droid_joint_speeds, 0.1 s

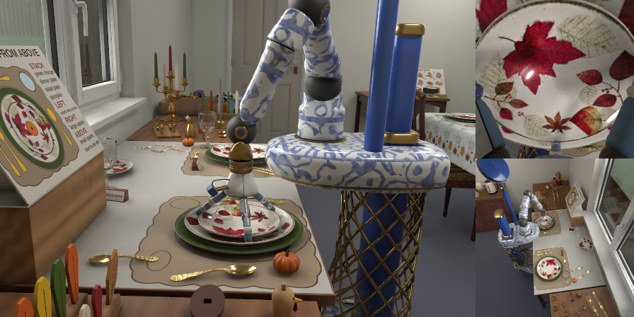R joints -73 50 -27 121 -120 -24 -103, 307 288 11, 0 1 -100, 17 -98 -1, 142, tips 0 -111 126, 99 62 123, -99 61 123. Torso joints 556. Base. Camera 319 1305 457, 0 -97 -25, -100 0 2

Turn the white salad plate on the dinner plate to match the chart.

[-0.12, 0.03, -0.10, 0.03, 0.15, -0.05, 0.53, 0.00, 0.000, 0.000, 0.000, 0.000, 0.000, 0.000, 0.000, 0.000, 0.000, 0.000, 0.000, 0.000, 0.00]
